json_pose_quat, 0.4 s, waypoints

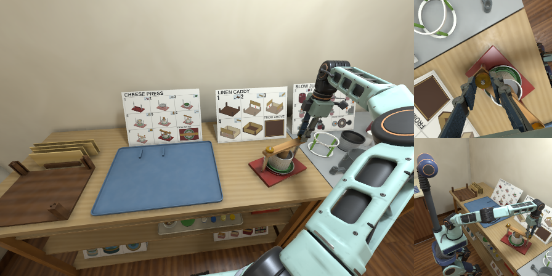R 522 -376 175, 0 -1 -100, -98 21 0, 31. Base. Head -7 40. Camera 5 125 632, 77 -9 -64, -12 -99 0
{"arm": {"position": [0.522, -0.376, 0.175], "rotation": [0.003, 0.627, -0.779, 0.003], "gripper": 0.031}, "base": [0.000, 0.000, 0.000], "head": [-0.121, 0.690]}

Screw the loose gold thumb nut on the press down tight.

{"arm": {"position": [0.523, -0.376, 0.176], "rotation": [0.001, 0.233, -0.972, 0.005], "gripper": 0.021}}
